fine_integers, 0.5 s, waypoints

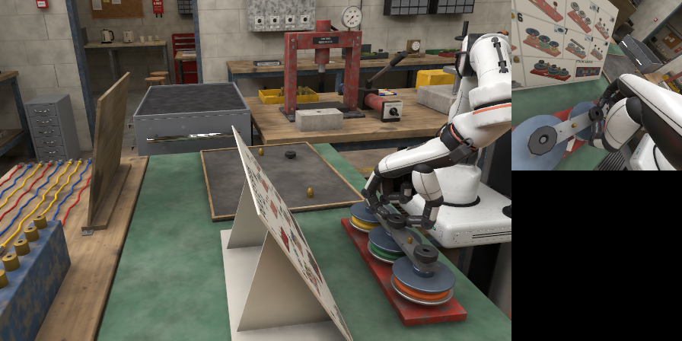R 481 432 95, 0 -1 -100, 61 -79 1, 17, tips 19 40 154, 24 93 156, 9 64 89, -14 61 79, -31 60 72. Base. Camera 854 1091 501, -12 -92 -37, -99 14 -3
48113,43186,9508,29688,10051,38,1695,1860,4019,15412,2431,9296,15577,907,6392,8923,-1416,6128,7939,-3118,5958,7173,0,0,0

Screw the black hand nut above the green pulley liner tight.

48129,43202,9536,29909,9441,80,216,3131,5840,14603,2686,7592,14873,909,6395,8913,-1435,6162,7906,-3062,5956,7169,-4,-13,0
